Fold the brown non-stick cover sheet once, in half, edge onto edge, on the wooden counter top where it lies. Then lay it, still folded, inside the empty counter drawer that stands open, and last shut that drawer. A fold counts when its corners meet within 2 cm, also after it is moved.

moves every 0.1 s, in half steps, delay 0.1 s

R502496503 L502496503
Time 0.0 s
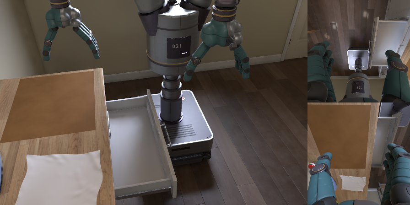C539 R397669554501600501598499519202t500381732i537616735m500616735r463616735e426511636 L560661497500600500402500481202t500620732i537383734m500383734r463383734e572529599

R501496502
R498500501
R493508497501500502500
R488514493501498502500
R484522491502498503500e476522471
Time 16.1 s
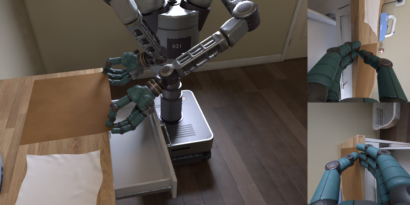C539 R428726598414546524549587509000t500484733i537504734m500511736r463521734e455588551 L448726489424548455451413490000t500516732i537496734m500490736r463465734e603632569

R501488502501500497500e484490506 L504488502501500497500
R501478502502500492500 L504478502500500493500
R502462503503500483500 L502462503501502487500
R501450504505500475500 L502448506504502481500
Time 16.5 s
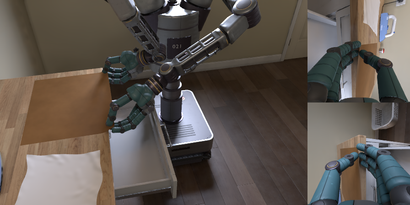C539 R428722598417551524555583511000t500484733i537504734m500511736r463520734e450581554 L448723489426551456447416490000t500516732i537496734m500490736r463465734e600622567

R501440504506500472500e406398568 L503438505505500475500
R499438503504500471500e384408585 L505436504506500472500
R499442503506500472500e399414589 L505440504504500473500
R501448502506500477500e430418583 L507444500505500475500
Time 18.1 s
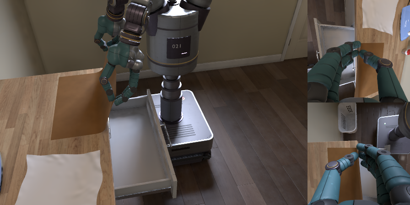C539 R434684599478591536597515519000t500484733i537504734m500511736r463520734e423515628 L455684491476591466407469483000t500516732i537496734m500490736r463465734e517545606

R503476498503502483500 L504474499501498483500
R504484499502502492500 L506484501499500488500
L502490503498500494500
R501496504500500500500
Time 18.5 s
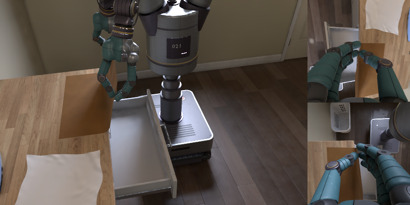C539 R435680598486592537598507519000t500484733i537504734m500511736r463520734e424513633 L456680491484593467404477482000t500516732i537496734m500490736r463465734e510546610

R501498504
hold
hold
hold
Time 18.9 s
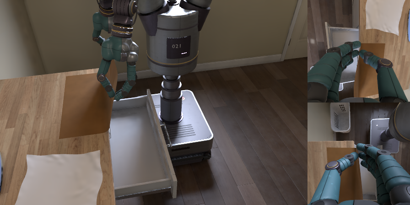C539 R434681599486592537598507519000t500484733i537504734m500511736r463520734e424513633 L456680491484593467404477482000t500516732i537496734m500490736r463465734e510546610

R502496503 L504498502
hold
hold
hold
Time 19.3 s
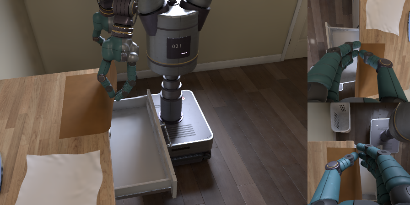C539 R434681599486592537598507519000t500484733i537504734m500511736r463520734e424513633 L456681491484593467404477482000t500516732i537496734m500490736r463465734e510546610

hold
hold
R494494502502500499500 L497492502
R487490502502500496500 L488490501501500497500
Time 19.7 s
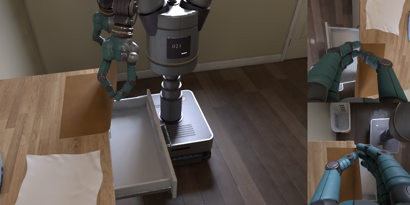C539 R434680599486592537598507519000t500484733i537504734m500511736r463520734e424513633 L456680491484593467404477482000t500516732i537496734m500490736r463465734e509546610

R476488499501502494500 L474486498501500494500
R464484497502502492500 L461482495502500492500
R452482493503500491500 L451480492501500490500
R447484492503500491500 L447484492501500490500
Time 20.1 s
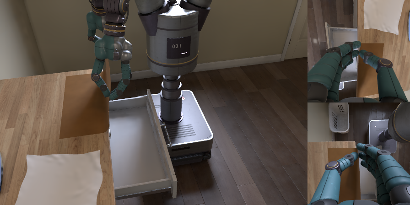C539 R427678597492592539598500519000t500484733i537504734m500511736r463520734e424512636 L448678489489594469403483482000t500516732i537496734m500490736r463465734e503554611

R444492492502500492500 L444492492500500493500
R445498493501500494500 L444498492499500496500
R445508493 L447510492498500501500
R447518492500500500500e460528483 L448518491497500507500
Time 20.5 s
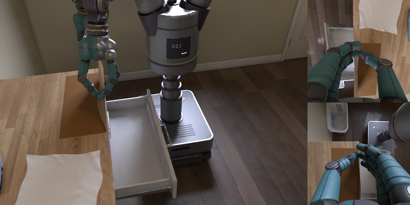C539 R414678595498592540598494518000t500484733i537504734m500511736r463520734e420514636 L436678487494595470403488481000t500516732i537496734m500490736r463465734e496567608

R450526493 L451528492497500509500
R452532496 L454532492496502512500
R456534496 L458534494496502512500
R458536494 L461534492496500512500
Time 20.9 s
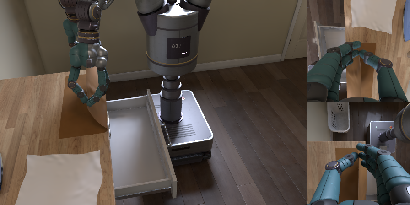C539 R403685593499591541598493518000t500484733i537504734m500511736r463520734e412521632 L425685485488594468403482482000t500516732i537496734m500490736r463465734e494576605

R460538493 L461538495497500514500
R461542495 L463542496497500514500
R463544496 L466544496496500512500
R466546496498498504500 L469546497496500512500
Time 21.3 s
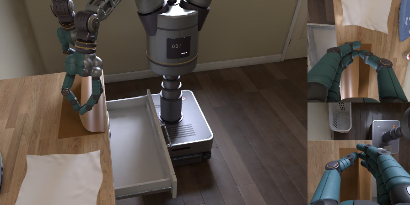C539 R394695591499591541598493518000t500484733i537504734m500511736r463520734e404528627 L416695483481593467405474481000t500516732i537496734m500490736r463465734e493584602

R469546497 L472548497497500509500
R473546496498500504500 L476548497497502509500
R477542498498500504500 L477542498498502508500
R483536499e474534486 L483534499498500508500
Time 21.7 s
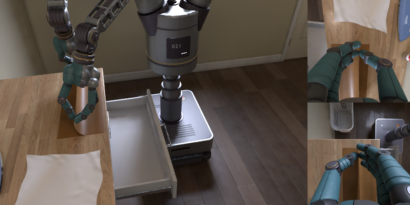C539 R388706590498591541598494518000t500484733i537504734m500511736r463520734e398536623 L410706482476591466407469482000t500516732i537496734m500490736r463465734e492594600

R488524501 L488524501
R494514502498500504500 L497514502498500504500
R498504501 L499502503
hold
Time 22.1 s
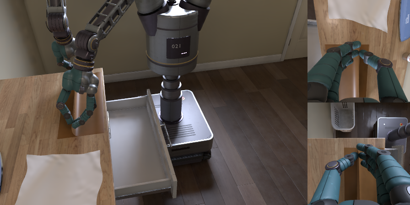C539 R385710590496591540598496518000t500484733i537504734m500511736r463520734e396539621 L407710481474590465408466482000t500516732i537496734m500490736r463465734e492597599

hold
hold
hold
hold
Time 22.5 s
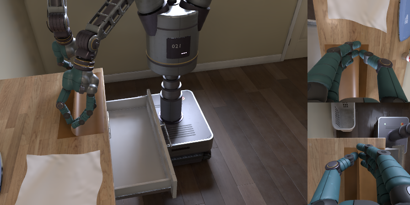C539 R386710590496592540598496518000t500484733i537504734m500511736r463520734e396539621 L407710481474590465408466482000t500516732i537496734m500490736r463465734e492597599

L504496502
hold
R501496502
R499496503 L502496503499500503500r500501500
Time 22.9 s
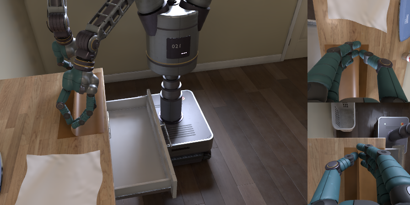C539 R386710590496592540598496518000t500484733i537504734m500511736r463520734e396539621 L407710481474590465408466482000t500516732i537496734m500490736r463465734e492597599

R498496501498498501500t500503498i500504500m500497498r500499500 L499496503t500498499i500497500m500502498r500506500
R497496502t500500499i500508500m500501498r500496500 L499496503t500503499i500490500m500496498r500513500
R497496502t500495499i500514500m500507498r500498500 L498494504499500503500t500505499i500486500m500492498r500515500
R496496501499500503500t500498499i500508500m500504498r500496500 L497496502t500505500i500489501
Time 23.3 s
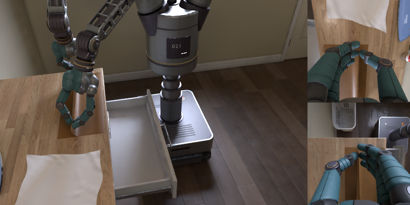C539 R385710590495592539598497519001t500483732i537511734m500513735r463518734e396539622 L406710481472589465408465482003t500518732i537488734m500486734r463476735e493597599

R496496501t500492500i500510501m500509500r500503500 L497496502499500503500t500507500i500491501m500492500r500503500
R497496499t500496500i500504500m500504500r500502500 L498498504499500503500t500505500
R496496501498500501500t500492500i500508500m500508500r500507500 L497496502498500504500t500506500i500494500m500494500r500495500
R496496501498500504500t500497500i500503500m500503500r500503500 L497494502498500504500t500503500m500497500r500497500
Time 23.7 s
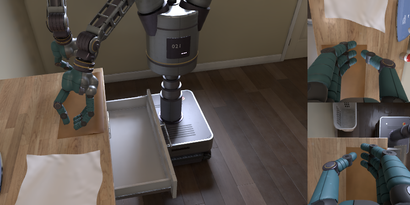C539 R383710589494592539598498519015t500477732i537520734m500521734r463520734e397539622 L405711481470589465409463482018t500524732i537479735m500478734r463479735e493597599

R494494499t500492500i500508500m500507500r500508500 L497494502499500506500t500507500i500493500m500493500r500493500
R494492499498498504500t500496500i500504500m500503500r500504500 L495492503499500506500t500504500i500496500m500497500r500496500
R492492498497500507500t500492500i500508500m500508500r500508500 L494492502499500506500t500508500i500492500m500492500r500492500
R491490501498500511500t500489500i500511500m500511500r500511500 L492488503498500508500t500512500i500489500m500489500r500489500
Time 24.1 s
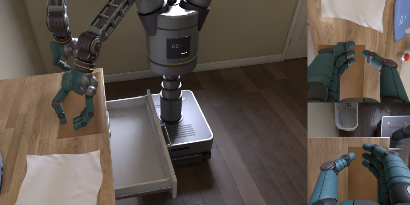C539 R381710588491592538598502519028t500471732i537527734m500527734r463527734e398538622 L403710480467587464410459483029t500530732i537472735m500473734r463472735e493596598

R494486502497500514500t500484500i500516500m500516500r500515500 L497486502498500508500t500515500i500485500m500485500r500485500
R504484502496500515500r500512500 L504484502498500508500
R518486505497500517500 L518482505500500507500
R532488508496500519500 L532482508
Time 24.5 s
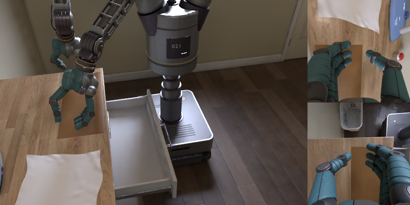C539 R381708588481592535597513519058t500456732i537542734m500542734r463542734e402534621 L403708481462585463413454483057t500544732i537458735m500458734r463458735e496590598

R548490511497500521500 L547486509
R559496513497498521500 L554490512500500500500
R567500513497498521500 L555498514
R568506515497500517500e509516460 L550506514
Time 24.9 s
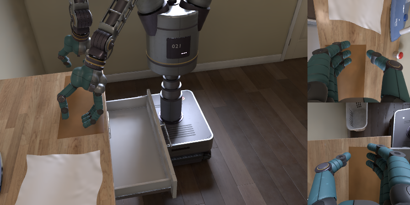C539 R392707591466588532594529519059t500455732i537543734m500543734r463542734e408532615 L413706482461584462413453484059t500545732i537457735m500458734r463457735e501578597

R559512513499500513500 L544514512
R547516512499502510500 L536518507502500496500
R534522508 L526524507
R522522507501500502500 L515522504
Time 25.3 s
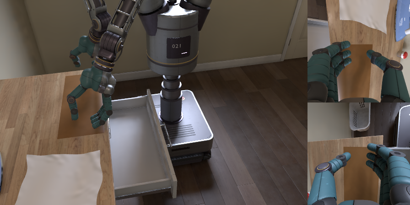C539 R402711593459585531591538518060t500455732i537543734m500543734r463542734e409536607 L421711484462585463413454483059t500545732i537457735m500458734r463457735e505575595

R512522507500500500500 L508520504
R508518504 L505516504
R504512502 L505510504
R503504501 L505504504
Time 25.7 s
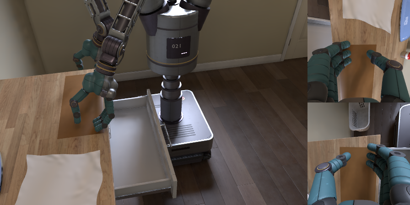C539 R404716593458585531591538518060t500455732i537543734m500543734r463542734e408540603 L422716484463585463413454483059t500545732i537457735m500458734r463457735e505578594

hold
hold
hold
L501498502r500498500
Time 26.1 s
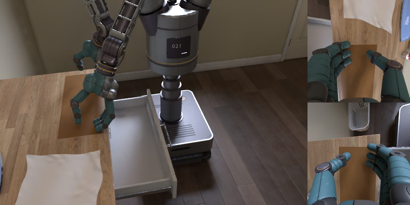C539 R404716593459585531591538518060t500455732i537543734m500543734r463542734e408540603 L422716484463585463413455483059t500545732i537457735m500458734r463458734e505578594

hold
R501498502 Lr500498501
R502500503 L502498503r500497501
R502500503 L502502503
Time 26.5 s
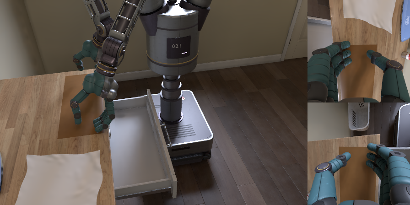C539 R404716593459585531591538518060t500455732i537543734m500543734r463542734e408541602 L422716484463585463412455483059t500545732i537457735m500458734r463459734e505578594

R501502502
L502502503r500496501
Lr500495502
Rr500502501
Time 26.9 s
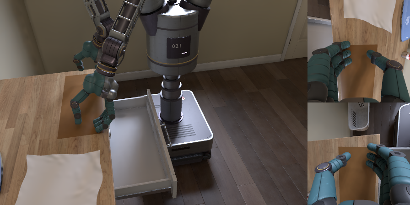C539 R404717593459586531591537518060t500455732i537543734m500543734r463541734e408541602 L422716484463585464412455483059t500545732i537457735m500458734r463460734e505578594

Lr500494502
Rr500503501 Lr500493502
R504498502 L503500505
R507498503 L508500504r500492502
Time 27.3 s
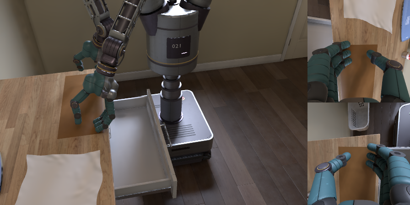C539 R404717593459586531591537518060t500455732i537543734m500543734r463541734e408541602 L422716484463585464412455483059t500545732i537457735m500458734r463460734e505578594

R512498504 L513500506
R521498506r500504502 L522500507r500492502
R525498505 L527500508
R526498507r500505502 L529500507r500491502
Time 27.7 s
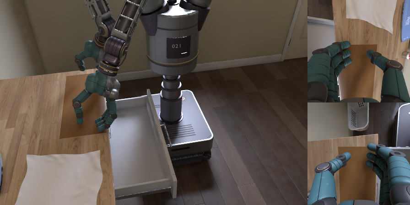C539 R407716593458586531591538518060t500455732i537543734m500543734r463541734e409541601 L426716485463585463413454483059t500545732i537457735m500458734r463459734e507575593

R526498507 L529502507
R526498507r500506501 L527502508
R524498508 L527502508r500491502
R522498507r500506501 L524502508
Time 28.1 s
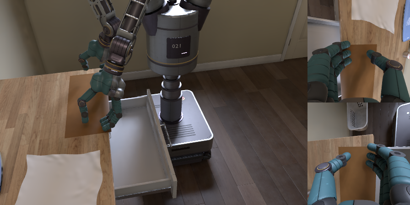C539 R412716594458585531591538518060t500455732i537543734m500543734r463542735e410541599 L431716486463585463413454483059t500545732i537457735m500458734r463458735e511572592

R518498505 L519500507
R512498504 L513502506
Lr500491501
Rr500505501
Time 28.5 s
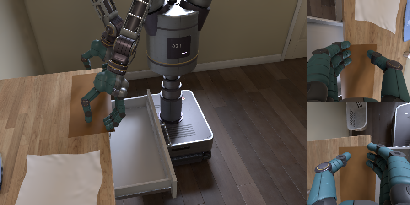C539 R414716595458585531591538518060t500455732i537543734m500543734r463542735e411541598 L434716487463585464413454483059t500545732i537457735m500458734r463457735e513570591

hold
hold
hold
hold
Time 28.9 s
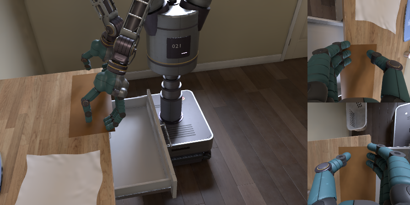C539 R414716595459586531591538518060t500455732i537543734m500543734r463543735e411541598 L434716487463585464413455483059t500545732i537457735m500458734r463457734e513570591

hold
Rr500506500 Lr500492502
R502496503 L502498503
R502492503 L502494503
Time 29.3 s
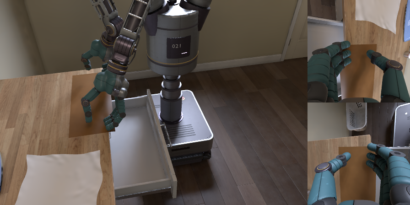C539 R414716595459586531591538518060t500455732i537543734m500543734r463544734e411541599 L434716487463585464413455483059t500545732i537457735m500458734r463456735e513570591

R502484503r500504501 L502488503
R504476502r500500501 L504478502498500501500r500494501
R511472505501500504500r500496500 L512470504498500504500r500497500
R523470509499500510500r500495499 L524468508497500509500r500504499
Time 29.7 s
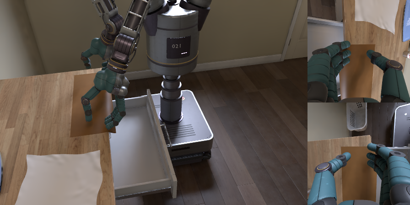C539 R415712595458585531591538518060t500455732i537543734m500543734r463547735e413538600 L434712487462585463413454483059t500545732i537457735m500458734r463450736e515567592

R535474510497500514500 L537476509497500514500r500507499
R544484509498500518500 L546484508498502518500
R545492511499500520500r500499500 L550490510498502518500
R545496511499500520500 L547496509499502520500
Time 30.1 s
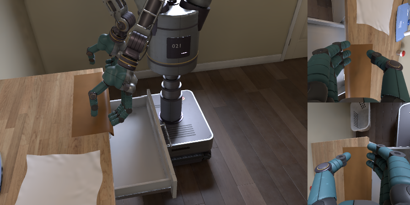C539 R422708597448580529585550517060t500455732i537543734m500543734r463543734e419540592 L443709488453579460418444485059t500545732i537457735m500458734r463456735e537562583

R542498513496500519500e534550432 L541498511499502520500
R539502512496502519500e537556430 L542500508499502520500
R539504512499502520500 L540502509497502521500
R538508511500500522500 L540506509498502523500
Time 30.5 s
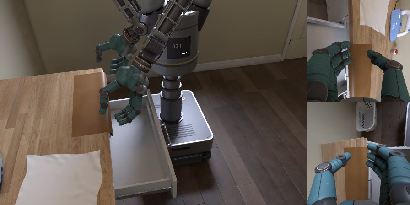C539 R430709598436572527577562514060t500455732i537543734m500543734r463543734e428550577 L451710490444571458426434486059t500545732i537457735m500458734r463456735e565569573

R538514511497500524500 L540512509498502523500e643598465
R536516510495500525500 L536514507497502524500e636612474
R533518509495500525500 L529516507497504524500e630622483
R530518509497500524500 L526516507497502524500e619630491
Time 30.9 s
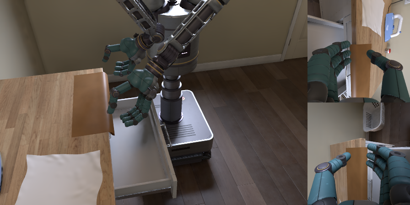C539 R437712600424560525564576512060t500455732i537543734m500543734r463543734e445567561 L458713492434562457436424488059t500545732i537457735m500458734r463456735e592587568

R521514506498500518500 L521514506498502518500
R513508506499500510500 L513508506499502513500
L505502504
R501500504
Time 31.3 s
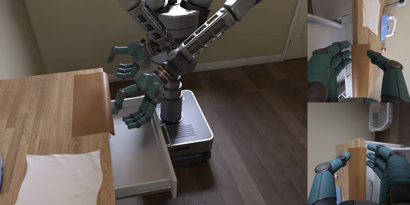C539 R440714600418552524556582512060t500455732i537543734m500543734r463543734e454576554 L461715492429555457443418490059t500545732i537457735m500458734r463456735e604601568

hold
hold
hold
L502496503
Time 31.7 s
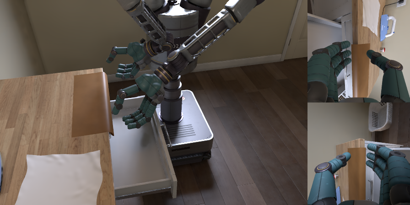C539 R440715600419553524556582512060t500455732i537543734m500543734r463543734e454576554 L461715492429555457443418490059t500545732i537457735m500458734r463456735e605602568

L499496503
R501496502
L499496503
hold
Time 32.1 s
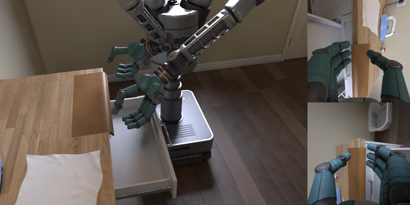C539 R440714600419553524557582512060t500455732i537543734m500543734r463543734e453576555 L461715492429555457443418490059t500545732i537457735m500458734r463456735e605602568

hold
R502500503498498501500 L501498502
R498512504494494502500 L498510501502504503500
R495528503491488504500 L494526499504508507500
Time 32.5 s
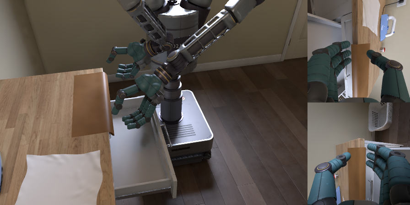C539 R440716600418553522556582511060t500455732i537543734m500543734r463543734e455577554 L460716492428555458444418490059t500545732i537457735m500458734r463457735e605604568

R492548506487480506500e548574471 L494546494508514512500
R489560505483474507500e560600467 L488560493509518513500
R479560504482474505500 L484558491509518513500
R472546502482474502500 L473544492508516512500
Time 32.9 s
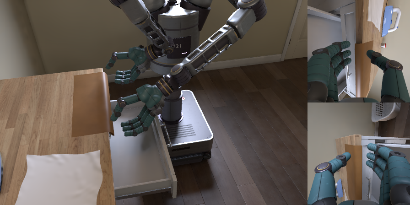C539 R436728600413549502549586510060t500455732i537543734m500543734r463543734e466596548 L457728491419552471449415490059t500545732i537457735m500458734r463457735e607627569

R463530503487480499500 L466528492507514507500
R460514501491484497500 L460516493505510504500
R456504498495490496500 L456502491501504502500
R459498496498494497500t500501500i500499500m500499500r500499500 L458498494500502500500m500499500r500501499
